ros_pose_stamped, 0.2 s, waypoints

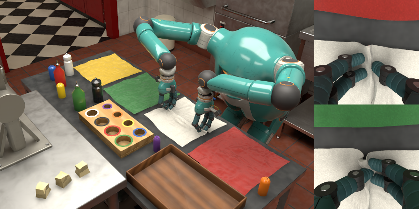R 444 -114 16, -1 0 -100, -100 -1 1, 0, tips 0 1 142, 12 9 145, -12 11 145. L 425 93 18, 0 0 -100, 100 0 0, 6, tips 0 15 146, 12 -10 147, -12 -6 147. Base. Camera 1255 831 902, -51 -64 -57, -78 62 0
right_pose: {position: {x: 0.4444, y: -0.1136, z: 0.0162}, orientation: {x: 0.709, y: -0.705, z: -0.003, w: 0.001}}
right_gripper: {position: 0.0000}
right_thumb: {thumb_x: 0.0000, thumb_y: 0.0006, thumb_z: 0.1425}
right_index: {index_x: 0.0115, index_y: 0.0087, index_z: 0.1450}
right_middle: {middle_x: -0.0115, middle_y: 0.0115, middle_z: 0.1447}
left_pose: {position: {x: 0.4245, y: 0.0926, z: 0.0179}, orientation: {x: 0.707, y: 0.707, z: 0.001, w: 0.002}}
left_gripper: {position: 0.0059}
left_thumb: {thumb_x: 0.0000, thumb_y: 0.0152, thumb_z: 0.1462}
left_index: {index_x: 0.0115, index_y: -0.0100, index_z: 0.1474}
left_middle: {middle_x: -0.0115, middle_y: -0.0055, middle_z: 0.1472}
base: {forward: 0.0000, left: 0.0000, turn_left: 0.000}

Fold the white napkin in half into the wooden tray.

right_pose: {position: {x: 0.4450, y: -0.1138, z: 0.0161}, orientation: {x: 0.707, y: -0.707, z: -0.002, w: 0.000}}
right_thumb: {thumb_x: 0.0000, thumb_y: 0.0224, thumb_z: 0.1270}
right_index: {index_x: 0.0115, index_y: -0.0108, index_z: 0.1354}
right_middle: {middle_x: -0.0115, middle_y: -0.0056, middle_z: 0.1366}
left_pose: {position: {x: 0.4257, y: 0.0927, z: 0.0156}, orientation: {x: 0.707, y: 0.707, z: 0.002, w: 0.004}}
left_gripper: {position: 0.0003}
left_thumb: {thumb_x: 0.0000, thumb_y: 0.0082, thumb_z: 0.1442}
left_index: {index_x: 0.0115, index_y: -0.0050, index_z: 0.1454}
left_middle: {middle_x: -0.0115, middle_y: -0.0011, middle_z: 0.1461}
base: {forward: 0.0000, left: -0.0002, turn_left: 0.000}
